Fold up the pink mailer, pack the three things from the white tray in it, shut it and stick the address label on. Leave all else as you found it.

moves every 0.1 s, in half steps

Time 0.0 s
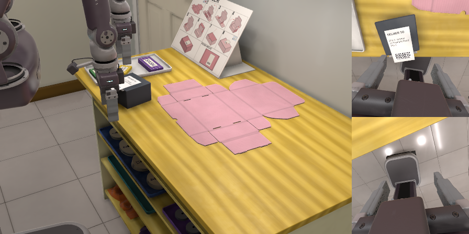C531 R449650510499600500531500405094e435524502 L452639587500600500532500405094e414524578

R498498499 L498498499
B501497501
B504490503
B509480507
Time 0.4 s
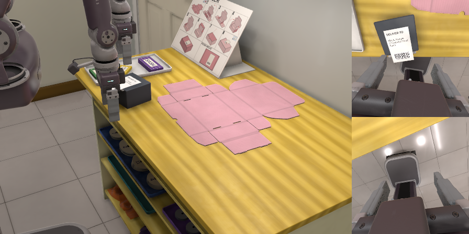C531 R450649509500600499532499405094e436524501 L453639586500600500533500406094e415524577

B513470510
B516461513
B520454515
B523448518
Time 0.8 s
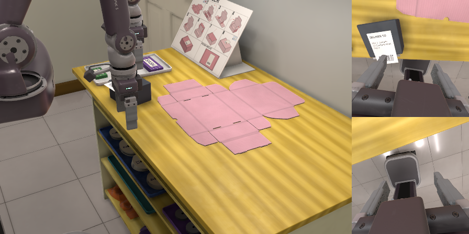C531 R464649497499600500536500407094e449524490 L464639574500600500537500407094e424524565

B525444519
B526441520
B526440520
B526441520
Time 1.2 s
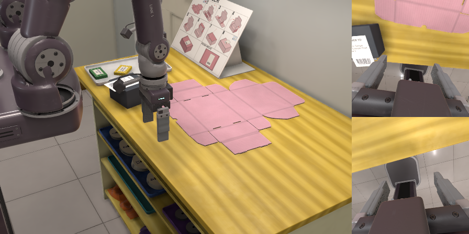C531 R485650482499600500542500409094e469524475 L480640559500600500543500410094e440524549

B525442520
B523446519
B521452516
B518460513
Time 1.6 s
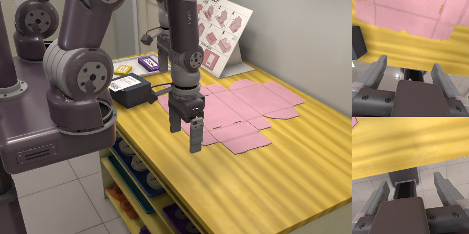C531 R504650470499600500546500411094e489524462 L494639547500600500547500412094e456524534

B514467511
B510476508
B506486505
hold
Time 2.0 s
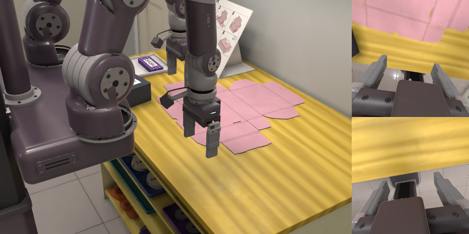C531 R512650466499600500548500412094e498524457 L500639542500600500549500413094e464524527

hold
R500504527500484500460 L489510528500520500460 B500500500
R506510552500468500460 L487522555500542500460
R514516574500454500460 L486532577500558500460
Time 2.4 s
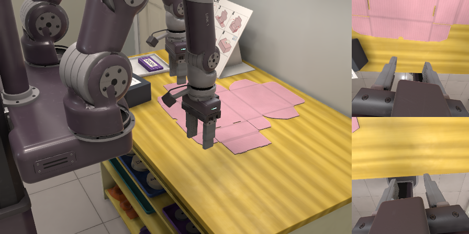C531 R512651474499600499562500422054e499526460 L498643551500600500530500405051e464526531

R516518589500444500460 L481538593500570500460
R511520596501440498460 L475542599500576500460
R511518598503438499485 L472542600501578498484
R511518598502438501500 L474540601503580499500
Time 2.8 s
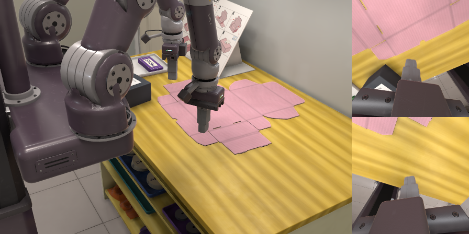C531 R516656495500600499591500457000e498534472 L493652572500600499473499404000e464535546

R513520597502440501500 L475540597503578499500
R516520595503440499500 L477542591503576499500
R514520593503440499500 L479546586503576499500
R512522588503438499500 L484560570503566499500
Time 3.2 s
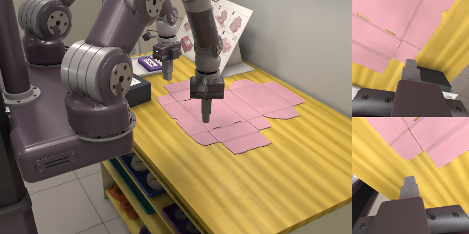C531 R519661516500600499600500502000e498544482 L488663592500600499425499434000e462548559

R511530577503440499500 L489574549503552499500
R511548558502450501500 L493574523504538499500
R507564538502460501500 L496562505504526501500
R503566518503470499500 L499534497502514501500
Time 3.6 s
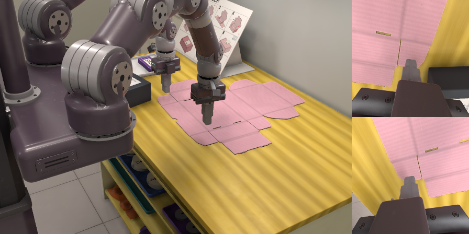C531 R521673528500600499593501537000e498560490 L487678597499600499410499456000e463563565

R501558504503478499500
R501534498 L499498497
R499510496
hold
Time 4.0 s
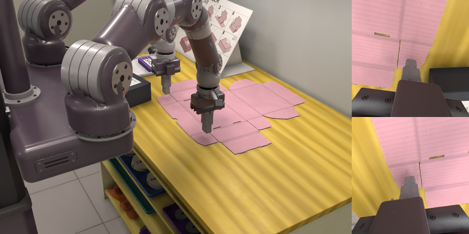C531 R521679529500600499590500544000e499567491 L487679597500600500410500456000e463564565

hold
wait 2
L499496496
R499496496
L499496496
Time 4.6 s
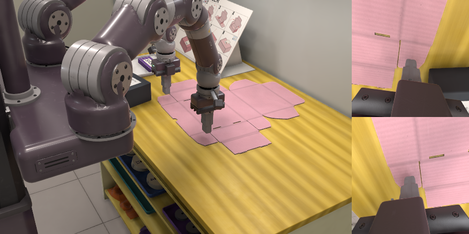C531 R521679528500600500590500544000e499567491 L487678597500600500410500456000e463564565

hold
hold
hold
R499510496502498501500 L501510496
R498522493 L506522496
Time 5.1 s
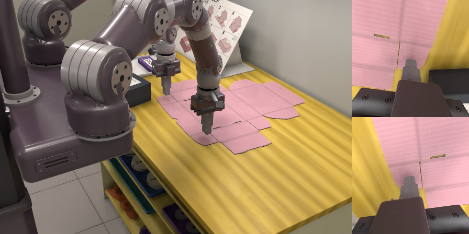C531 R521681528500600500590500544000e499567491 L487680596500600500410499456000e463564565

R499528496 L506528496
R499526497 L501526498
R499518497 L499518497
R499510496 L499510496501500498500
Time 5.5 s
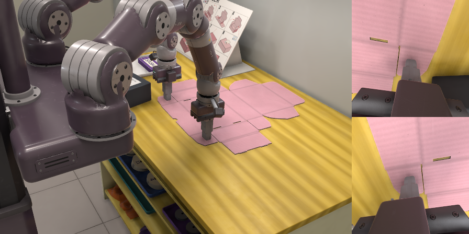C531 R521685528500600500590500544000e500572491 L488685596500600500410500456000e464569566

R500508485 L500504485
R505508472 L503504472
R508508456 L504506455
R508508442 L504506440
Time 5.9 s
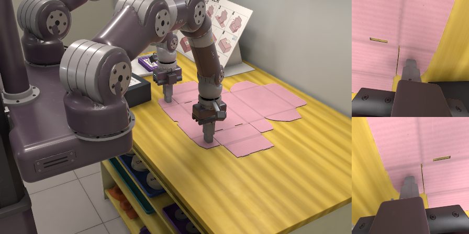C531 R522685524500600501590500544000e501570490 L489685592501600500410501456000e465568563

R506508428500498500500 L502506429499498502500
R506508422 L500506420
R501510418497498501500 L497506417498498499500
R500510420 L493506418
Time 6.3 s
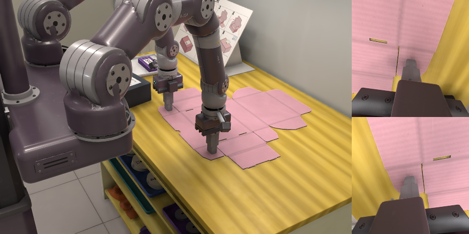C531 R524685507500600501589499546000e506565484 L489685574501600500411501454000e469564557

R495510417 L489506417
R493510418500498500500 L486506418499498502500
R487510416 L483506417
R485510415497498501500 L480506418
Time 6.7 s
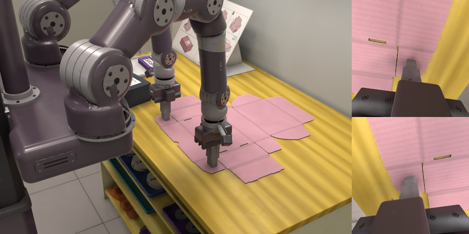C531 R522685490501600501588499547000e509560478 L487685557500600501411501454000e473560548

R482510419497498501500 L475506421500498500500
R477510419 L472506422
R476510419e496506448 L469506421499498502500e534500467
R473510420499498502500 L466506422
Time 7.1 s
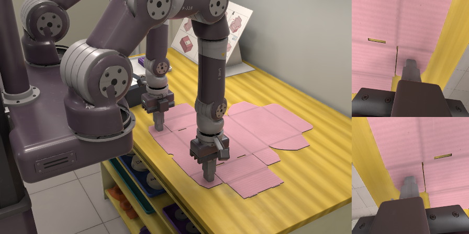C531 R518685474501600501588499548000e511558469 L481685540500600500412501452000e478558539

R469512425 L467506426
R473512435 L469506438
R475512448 L473506452
R482512465 L479506468499498502500
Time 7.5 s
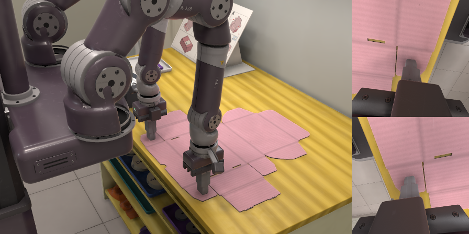C531 R513685463500600501587499549000e512558462 L476685529501600500412501452000e481558530

R486512479 L487506483
Re443516456
R494512492e432518449
Re441514460
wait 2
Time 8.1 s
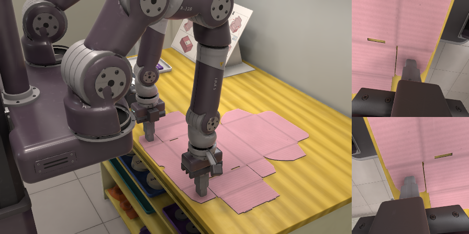C531 R513685461500600501587499549000e512558461 L475685528500600500413500451000e482558529

R497490495499498502500 L496486499500500500500
R504472493 L494466504
R524464476 L488462530500498500500
R536470459498498499500 L479474554
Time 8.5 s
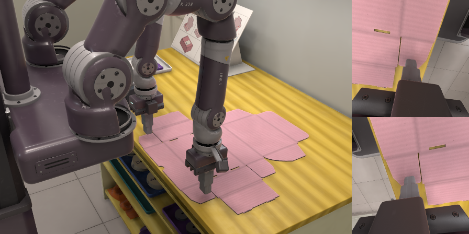C531 R515680459500600501587500550000e513553457 L474679530500600500413500451000e479553532

R539482458 L479484558500498500500
R532490464 L482490549
R517494478 L490494526
R505498491501498498500 L498498508
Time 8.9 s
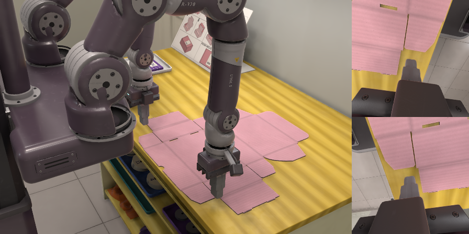C531 R522678451500600500586500551000e516551449 L471677540500600499414500450000e473550541

hold
R498500499500500500500
hold
hold
hold
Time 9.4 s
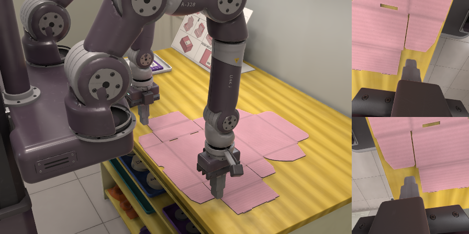C531 R522678451500600500586500551000e516551449 L471677540500600500414500450000e473550541

hold
L498500499
R499500502
hold
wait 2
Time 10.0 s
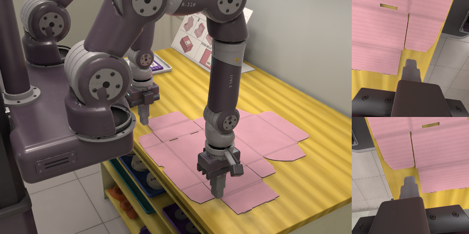C531 R522678452500600500586500551000e516551449 L471677541500600500414500450000e473550541

R492516498 L498518499
R490532497500502500500 L499536497
R494534500 L499538497
R496528501 L499528497
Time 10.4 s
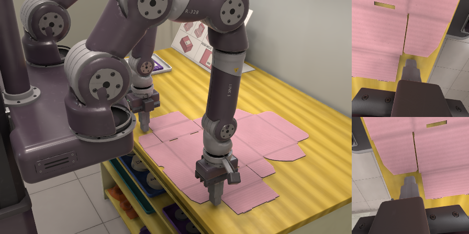C531 R521683452500600500586500550000e518556450 L471683540500600500414500450000e475556542

R495518503 L499518496
R495508503 L500508494
R493504508 L503504490
R490504512 L507504485
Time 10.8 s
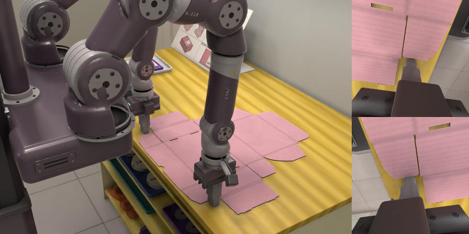C531 R520686453500600500586500550000e518558452 L471685539500600500414500450000e476559542

R493504510
R496502507 L502502492500500500500
R496496505 L502496492
R496488505 L502488492
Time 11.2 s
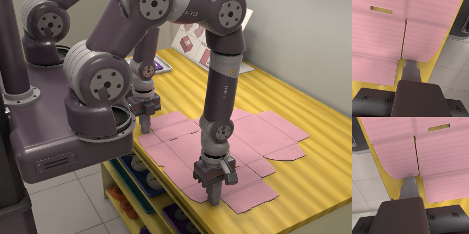C531 R520685453500600499587500550000e517558452 L471685539499600502414500449000e477558540

R492480504 L502480492
R492476506 L503474490
R491472508 L504472489
R496472505 L504472493
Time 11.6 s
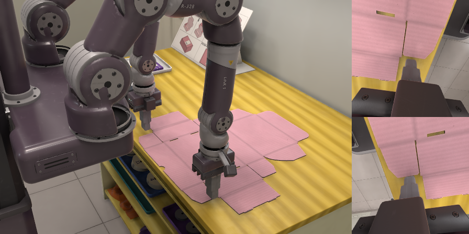C531 R519680454500600500586500550000e515553453 L472680537500600501414500450000e476553538

R495484503 L501482496
hold
hold
hold
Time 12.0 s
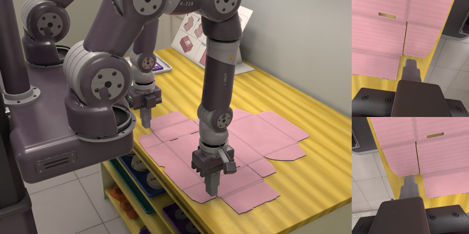C531 R519679455500600500586500550000e515551453 L472678537500600500414500450000e475551538

R509512486 L491514510
R517528474500498500500 L484528518
R512532483 L488532511
R501528496 L496528501
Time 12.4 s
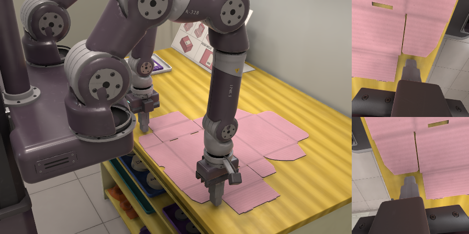C531 R521684451499600500586500551000e518556450 L470684540500600500414500450000e475556542

R497518501 L501518498
R495508503 L500508494
R493504508 L504504489
R489504513 L507504485
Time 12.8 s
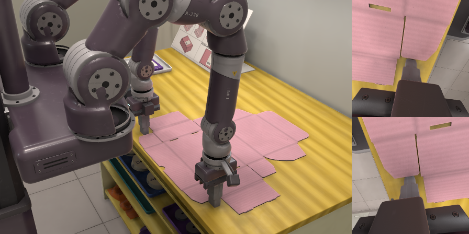C531 R520686453500600500586500551000e518558451 L471685538500600501414500450000e476559541

R492504512 L507504490
hold
hold
R494500506 L506500494
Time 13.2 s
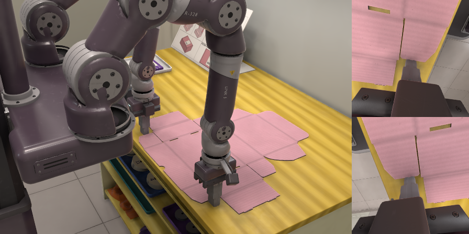C531 R520686453500600499586500551000e517558452 L471685538499600502414500449000e477559540

R494494506 L506496494
R494490506 L504490493497500497500
R492486504 L503486490
R491482503 L504480489
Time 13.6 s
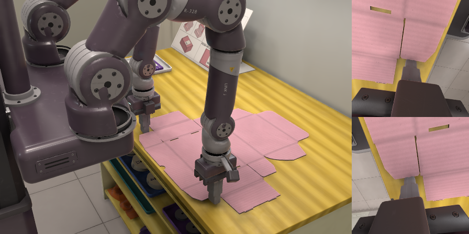C531 R520683453500600499586500551000e517557452 L471683538499600502414500449000e477557539

R490478505 L506478489
R491476508502500501500 L507476490
R496476505 L502476494
R496484501 L499484496
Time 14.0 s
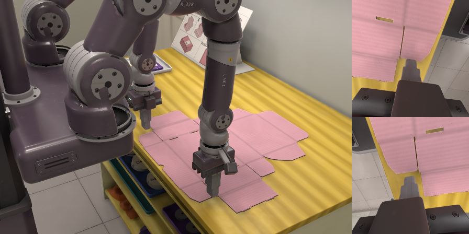C531 R519679455501600500586500551000e515552453 L472679537500600501414500449000e476552537

hold
hold
hold
R484504524500502500500 L495500517500502500500
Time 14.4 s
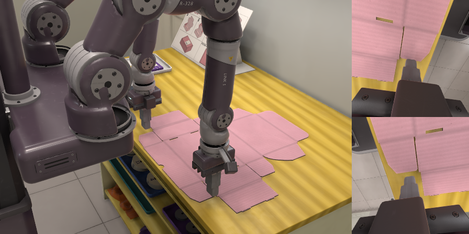C531 R519679455500600500586500551000e515551452 L472678537500600500414500449000e475551537

R468510547 L488504532
R473516538500502500500 L489514528
R488522519 L493522515
R497526503 L497526503
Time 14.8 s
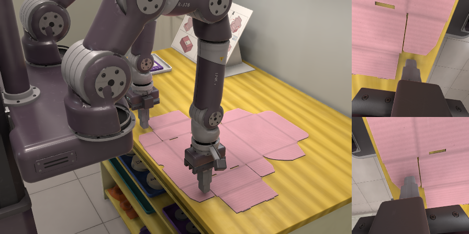C531 R515682462500600499587500550000e511555460 L470681542500600500413500450000e474554543

R499526497 L499526496
R499518497 L500518494500500500500
R500512500 L502508494
R500514500 L505502491
